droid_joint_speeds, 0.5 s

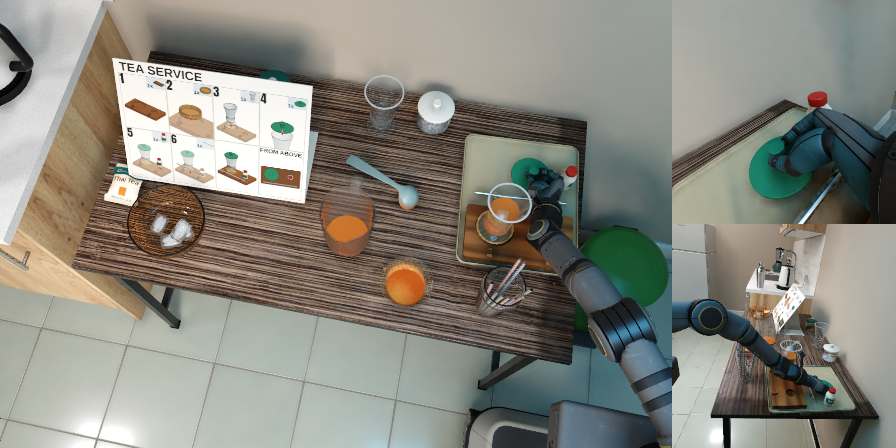R joints -36 85 -16 54 71 -25 39, 696 247 32, 67 53 -51, 59 -81 -7, 4, tips 13 27 104, 13 51 106, 5 37 58. Torso joints 563. Base. Camera -28 551 1363, 36 8 -93, 20 -98 -1

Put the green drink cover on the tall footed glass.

[-0.04, -0.43, -0.04, 0.44, -0.22, 0.07, 0.14, 1.00, 0.000, 0.000, 0.000, 0.000, 0.000, 0.000, 0.000, 0.000, 0.000, 0.000, 0.000, 0.000, 0.000]
